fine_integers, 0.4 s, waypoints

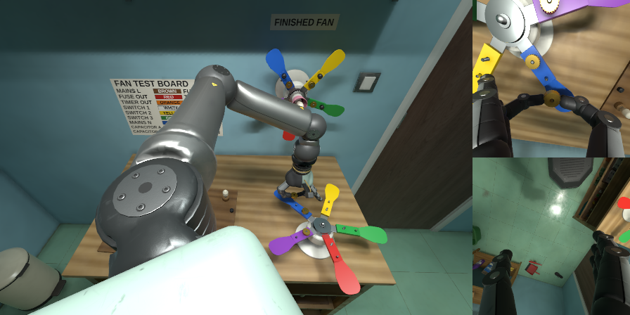R 522 -270 453, 0 0 -100, 0 100 0, 126, tips 0 -75 145, 23 74 147, 0 74 147, -23 74 147. L 497 410 150, 3 -1 -100, -93 37 -3, 20, tips 0 21 129, 23 -92 138, 0 -17 130, -23 -88 141. Base. Head 64 42. Camera 92 76 785, 32 66 -67, 90 -44 0
52161,-26951,45311,-7,-31399,33,12610,0,-7530,14509,2303,7363,14674,0,7363,14674,-2303,7363,14674,49650,40997,14962,-17478,25890,-337,1961,0,2069,12855,2303,-9157,13828,0,-1662,13022,-2303,-8813,14057,0,0,0,11139,7387

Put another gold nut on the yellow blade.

52200,-27023,45272,-6,-31405,4,12610,0,-7528,14510,2303,7360,14675,0,7360,14675,-2303,7360,14675,57183,34405,15154,-17017,26143,-487,515,0,1783,12737,2303,-9059,13926,0,-1240,12854,-2303,-9059,13880,-1,-1,3,11134,7388
